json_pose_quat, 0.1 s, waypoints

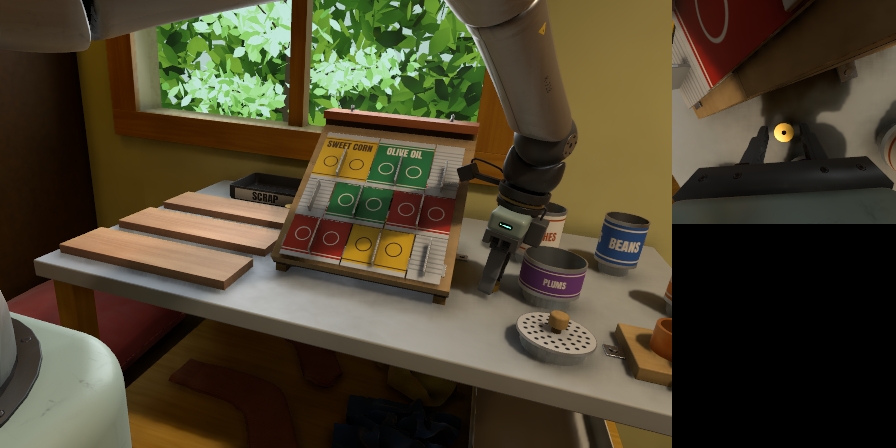R 632 -308 21, 3 13 -99, 97 -26 0, 44. Base. Camera -46 -257 326, 90 27 -34, 31 -95 6
{"arm": {"position": [0.632, -0.308, 0.021], "rotation": [0.043, -0.790, -0.609, -0.054], "gripper": 0.044}, "base": [0.000, 0.000, 0.000]}

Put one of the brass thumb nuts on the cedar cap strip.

{"arm": {"position": [0.632, -0.308, 0.017], "rotation": [0.042, -0.790, -0.609, -0.055]}}
